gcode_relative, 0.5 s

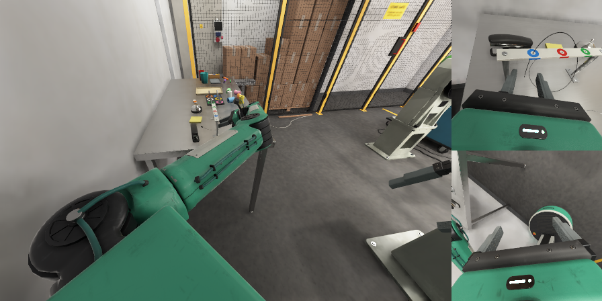R 519 -153 1002, 0 45 -89, 0 -89 -45, 110. L 695 572 859, -45 77 -45, 86 51 0, 42. Camera 122 54 1294, 59 49 -64, 64 -77 0

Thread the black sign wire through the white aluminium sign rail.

T2 G91 G1 X-15.1 Y24.6 Z0.0
